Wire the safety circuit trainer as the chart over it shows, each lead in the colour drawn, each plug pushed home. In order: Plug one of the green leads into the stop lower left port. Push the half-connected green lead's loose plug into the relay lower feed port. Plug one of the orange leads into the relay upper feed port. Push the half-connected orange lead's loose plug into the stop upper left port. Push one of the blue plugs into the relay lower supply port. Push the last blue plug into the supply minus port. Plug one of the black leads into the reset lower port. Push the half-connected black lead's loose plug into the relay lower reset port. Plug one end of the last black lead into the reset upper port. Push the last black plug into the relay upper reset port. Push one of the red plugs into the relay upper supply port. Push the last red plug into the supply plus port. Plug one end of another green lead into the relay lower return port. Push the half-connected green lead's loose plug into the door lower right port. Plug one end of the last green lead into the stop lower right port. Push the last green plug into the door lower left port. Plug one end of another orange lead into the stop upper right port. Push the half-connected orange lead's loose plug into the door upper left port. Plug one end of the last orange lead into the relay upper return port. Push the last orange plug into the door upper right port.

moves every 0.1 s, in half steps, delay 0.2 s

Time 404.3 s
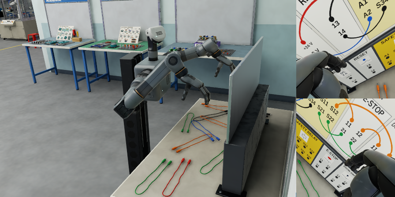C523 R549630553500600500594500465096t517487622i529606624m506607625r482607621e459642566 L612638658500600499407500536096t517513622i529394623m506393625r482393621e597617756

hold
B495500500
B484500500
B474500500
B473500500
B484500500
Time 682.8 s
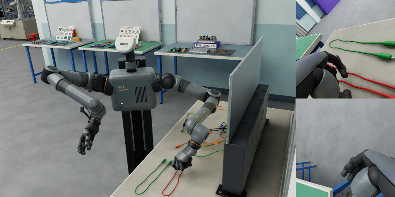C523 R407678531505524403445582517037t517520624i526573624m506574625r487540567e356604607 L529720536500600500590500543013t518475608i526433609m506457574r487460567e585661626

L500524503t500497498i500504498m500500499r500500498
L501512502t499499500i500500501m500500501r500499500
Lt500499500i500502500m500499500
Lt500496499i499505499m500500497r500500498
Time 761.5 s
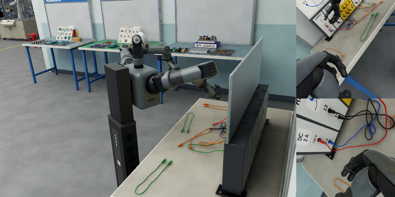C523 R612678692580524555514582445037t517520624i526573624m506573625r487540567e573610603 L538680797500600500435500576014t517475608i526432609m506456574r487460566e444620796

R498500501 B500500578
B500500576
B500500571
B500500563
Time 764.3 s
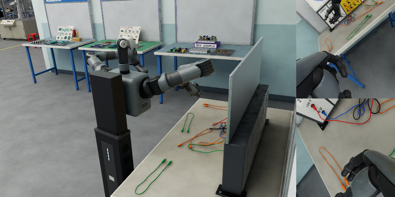C523 R580678705559524577530582451037t517520624i526573624m506573625r487540567e571610614 L478680783500600500415500553014t517475608i526432609m506456574r487460566e383620751

B500500433
L502500499 B500500428
B500500423
R500500497 B500500419
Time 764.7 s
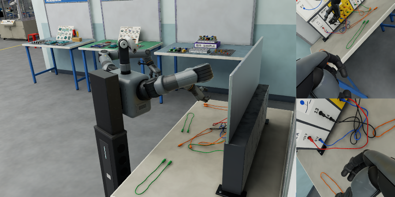C523 R591678678573524564520582446037t517520624i526573624m506573625r487540567e565610591 L505680774500600500428500569014t517475608i526432609m506456574r487460566e406620761

R500500497 B500500417
B500500416
B500500415
B500500415
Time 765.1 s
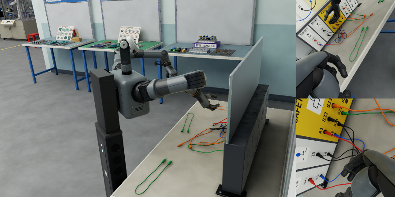C523 R596678643586524545507582443037t517520624i526573624m506573625r487540567e550610565 L537680756500600500446500584014t517475608i526432609m506456574r487460566e436620768

B500500414
B500500415
B500500416
B500500419
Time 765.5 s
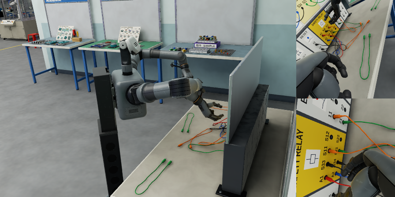C523 R593678605594524522492582443037t517520624i526573624m506573625r487540567e529610541 L563680730500600500469500595014t517475608i526432609m506456574r487460566e468620766

B500500422
B500500425
B500500429
B500500434
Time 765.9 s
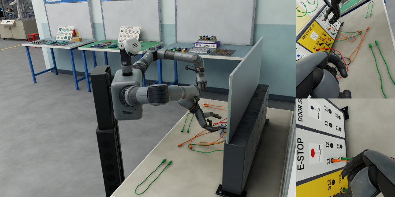C523 R583678575597524502481582446037t517520624i526573624m506573625r487540567e503610525 L580680704500600500490500599014t517475608i526432609m506456574r487460566e498620757

B500500440
B500500446
L500500503 B500500452
R500498503 B500500458
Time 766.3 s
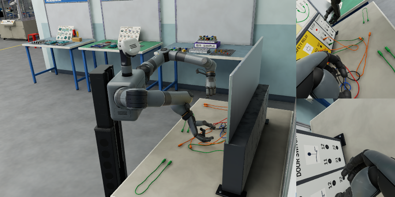C523 R567678550595524483470582451037t517520624i526573624m506573625r487540567e479610516 L590680676500600500510500600014t517475608i526432609m506456574r487460566e521620745

L500500503 B500500465
R501500502 B500500472
R501500502 B500500480
L500500503 B500500487
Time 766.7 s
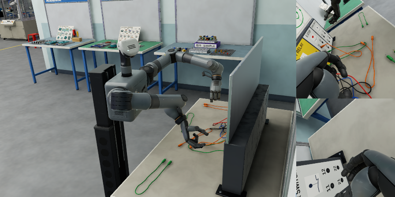C523 R555678535592524470464582455037t517520624i526573624m506573625r487540567e463610513 L594680658500600500522500597014t517475608i526432609m506456574r487460566e534620734

R502500503
L500500503
hold
hold
